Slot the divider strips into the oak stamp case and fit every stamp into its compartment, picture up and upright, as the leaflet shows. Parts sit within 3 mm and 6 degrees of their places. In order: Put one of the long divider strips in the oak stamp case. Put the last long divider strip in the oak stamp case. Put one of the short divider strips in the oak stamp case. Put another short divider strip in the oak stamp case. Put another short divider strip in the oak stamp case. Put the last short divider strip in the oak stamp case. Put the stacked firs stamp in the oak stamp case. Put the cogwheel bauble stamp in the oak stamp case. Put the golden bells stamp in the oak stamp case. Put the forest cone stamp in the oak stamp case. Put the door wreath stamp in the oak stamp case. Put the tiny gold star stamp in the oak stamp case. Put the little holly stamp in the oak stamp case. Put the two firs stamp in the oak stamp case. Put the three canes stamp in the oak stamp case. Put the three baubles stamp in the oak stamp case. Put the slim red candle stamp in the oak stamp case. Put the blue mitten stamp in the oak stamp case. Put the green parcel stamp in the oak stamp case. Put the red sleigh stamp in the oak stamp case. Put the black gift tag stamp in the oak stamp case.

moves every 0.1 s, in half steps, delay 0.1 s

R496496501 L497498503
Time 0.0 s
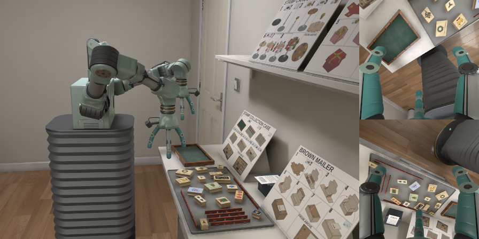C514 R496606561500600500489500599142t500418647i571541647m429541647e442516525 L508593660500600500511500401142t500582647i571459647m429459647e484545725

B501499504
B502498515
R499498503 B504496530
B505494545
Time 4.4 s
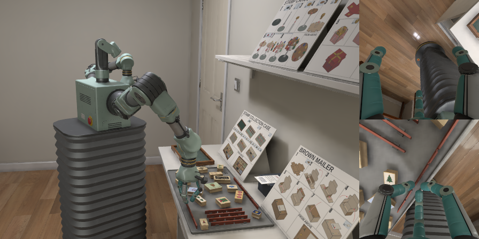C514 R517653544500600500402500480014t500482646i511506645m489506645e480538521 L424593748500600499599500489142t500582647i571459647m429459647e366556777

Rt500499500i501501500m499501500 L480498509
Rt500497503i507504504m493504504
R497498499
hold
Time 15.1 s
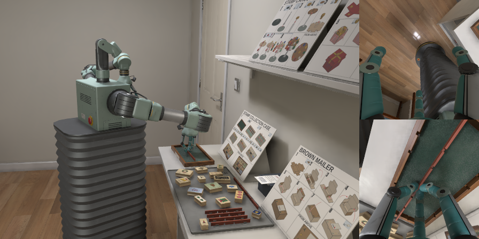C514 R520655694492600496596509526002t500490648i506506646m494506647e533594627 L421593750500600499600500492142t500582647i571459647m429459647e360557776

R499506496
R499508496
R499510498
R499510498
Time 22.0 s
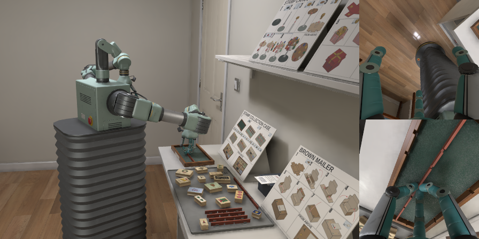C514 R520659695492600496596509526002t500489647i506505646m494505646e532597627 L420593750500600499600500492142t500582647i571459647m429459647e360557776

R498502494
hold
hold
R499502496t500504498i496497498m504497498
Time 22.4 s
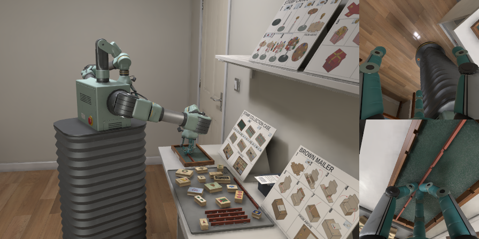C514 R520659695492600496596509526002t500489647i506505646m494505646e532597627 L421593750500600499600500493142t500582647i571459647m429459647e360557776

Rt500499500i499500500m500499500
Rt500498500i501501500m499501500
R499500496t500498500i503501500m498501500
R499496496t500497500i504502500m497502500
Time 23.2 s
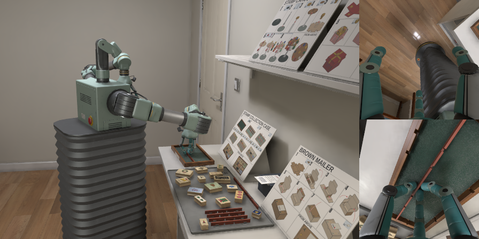C514 R520658695492600495596509526011t500485647i510508647m490507647e532597627 L421592750500600499600500492142t500582647i571459647m429459647e360557776

hold
Rm498500500
hold
hold
R501482496t500498500i503501500m497502500
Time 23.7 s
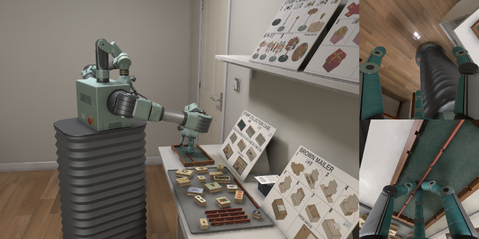C514 R520657695492600495596509526013t500485647i512508647m488507647e532595627 L421593750500600499600500492142t500582647i571459647m429459647e360557776

R504468488500502500500
R518450465499506498500m498501500
R534444436499512498500
R551452401501520496500
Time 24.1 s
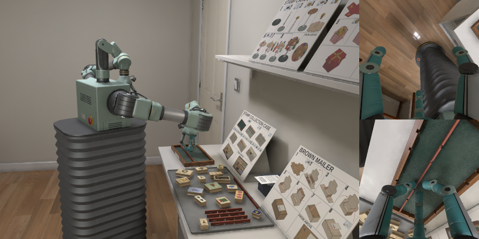C514 R521652692492600495597509524018t500483647i515508647m485509647e533593626 L420593750500600499600500492142t500582647i571459647m429459647e360557776

R567466372500528494500e524484376
R576482355499536492500
R580492347501542491500
R579496345501548491500
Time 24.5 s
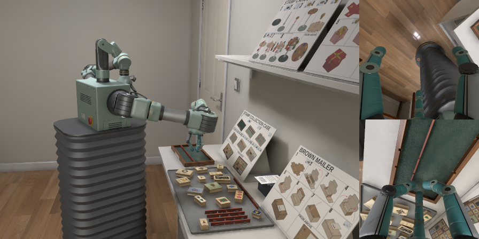C514 R532647673495600497599505509018t500483647i515509647m485508647e537589608 L421592750500600499600500492142t500582647i571459647m429459647e360557776

R579496345503552489500
R579498345503554489500
R582498346504554486500e467494357
R581498345504554486500
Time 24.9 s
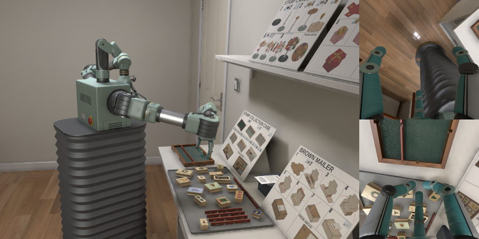C514 R545647649500600499598500481018t500483647i515509647m485508647e536588583 L421592750500600499600500492142t500582647i571459647m429459647e359557776

R581498345506556485500
R579496345506554487500
R579496345508552487500
R580496347506550487500
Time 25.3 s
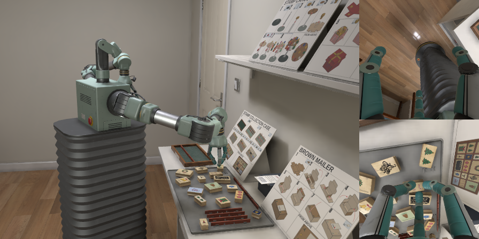C514 R558647625507600501588494453018t500483647i515509647m485508647e529586561 L421592750500600499600500492142t500582647i571459647m429459647e360557776

R578498348507546489500
R575502357507540489500
R568508368508532491500
R558516390506526492500
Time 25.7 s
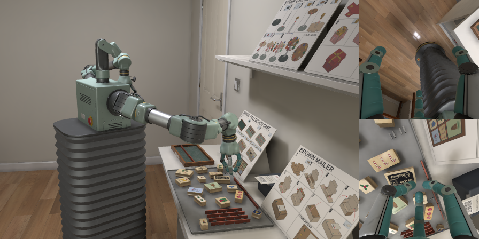C514 R569647604513599502575492434018t500483647i515509647m485508647e520582546 L421592750500600499600500492142t500582647i571459647m429459647e360557776

R546524411504518494500
R529530440
R515530463501506497500
R505520484
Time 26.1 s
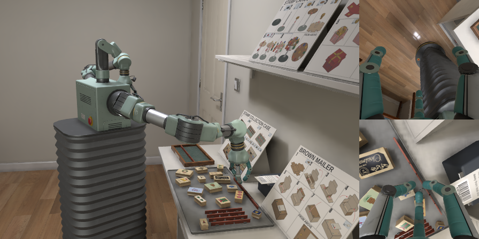C514 R578651588516599504566492425018t500483647i515509647m485508647e516580540 L421592750500600499600500492142t500582647i571459647m429459647e360557776

R500510494
hold
hold
R498498501
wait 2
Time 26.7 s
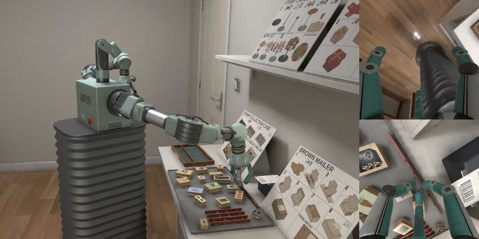C514 R579654586517598504565492424018t500483647i515509647m485508647e516580540 L421592750500600499600500492142t500582647i571459647m429459647e360557776

hold
hold
R497496503
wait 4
R498504501
R501514502
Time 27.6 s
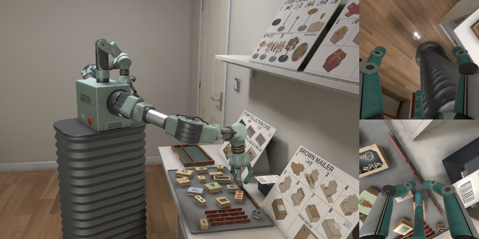C514 R579653587517598503565491424018t500483647i515509647m485508647e516581540 L421592750500600499600500492142t500582647i571459647m429459647e360557776

R501524502
R501528502
R498528501
R497524499
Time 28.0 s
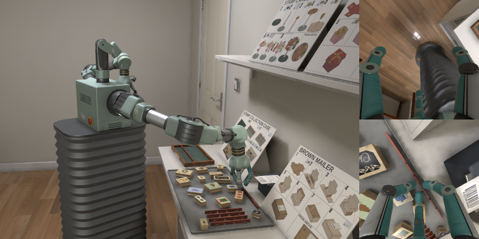C514 R579657587517599504565492424018t500483647i515509647m485508647e517582541 L421592750500600499600500492142t500582647i571459647m429459647e360557776

R497516499
hold
hold
hold
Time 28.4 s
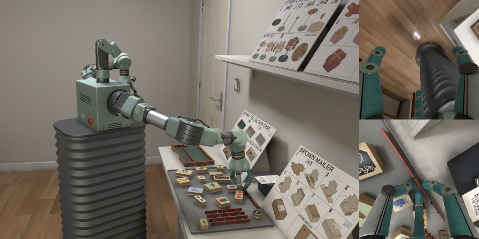C514 R579660587517598504565491424018t500483647i515508646m485508647e517583542 L421592750500600499600500492142t500582647i571459647m429459647e360557776

hold
Rt500506499i496498500m504497500
hold
Rt500506500i496498500m504497500
Rt500504500i495497500m505498500
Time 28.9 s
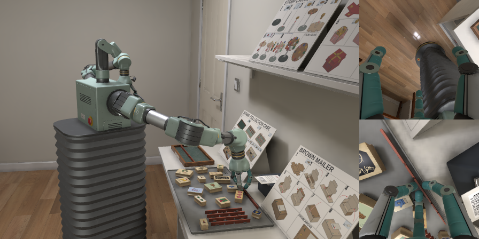C514 R580660587518598504565491424011t500488646i513508647m488506647e517583542 L421592750500600499600500492142t500582647i571459647m429459647e360557776

Rt500504500m505498500
Rt500505500i495497500m505498500
Rt500505500i494496499m505497500
Rt500502498i494496496m504498497
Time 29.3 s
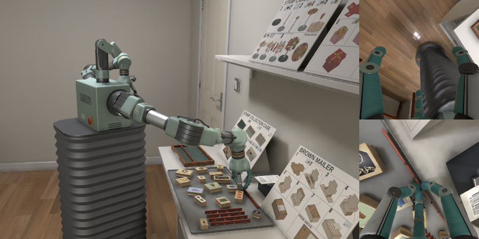C514 R580659587518598504565491424004t500493647i512507648m492505648e517583542 L421592750500600499600500492142t500582647i571459647m429459647e360557776

Rt500504496i491495494m507496494
hold
R497492499t500506498i491495496m508496496
R496478499
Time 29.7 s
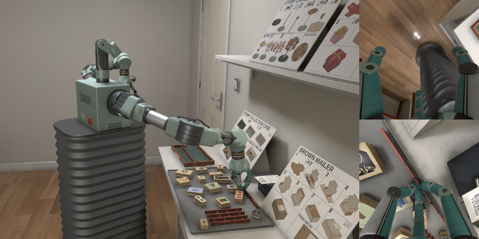C514 R579660587517598504565491424002t500493646i510506646m493504646e517583542 L421592750500600499600500492142t500582647i571459647m429459647e360557776

R494454506
R490430520t500505498i492495496m507496497
R476418548498498501500t500504498i493496497m506497497
R459424585
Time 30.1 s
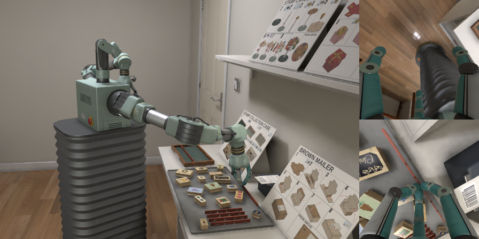C514 R579653589517598504565492424000t500494647i508505646m494504647e516581541 L421592750500600499600500492142t500582647i571459647m429459647e360557776

R443444620499498503500i495497497m506496496
R436466637t500505497i494496496m507495495
R449484606i493496496
R470494561
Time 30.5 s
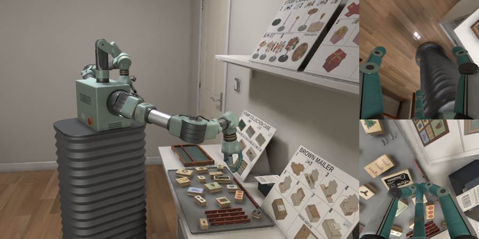C514 R571645607516599503566492425000t500494646i507504646m494504646e520582546 L421592750500600499600500492142t500582647i571459647m429459647e360557776

hold
R495498504t500505498i495497498m507496497
Rt500503499i497498499m505497498
hold
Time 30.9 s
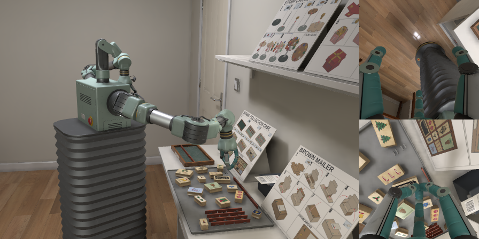C514 R568645611516599503566492425000t500493646i507504646m494504647e522583549 L421592750500600499600500492142t500582647i571459647m429459647e360557776

Rt500503498i496498498
R499498496t500503498i496498498m504497497
R504498486t500499499i499499499m501499498
R513498468t500494500i503502500m496502500
R524500446t500492500i505503500m493504500
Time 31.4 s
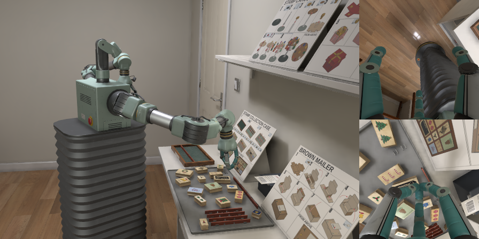C514 R568645611516599503566492425000t500492646i508504646m493504647e522583549 L421592750500600499600500492142t500582647i571459647m429459647e360557776

R534504425501502497500i505503500
R539512409t500497500m496502500
R543518406
R537526414
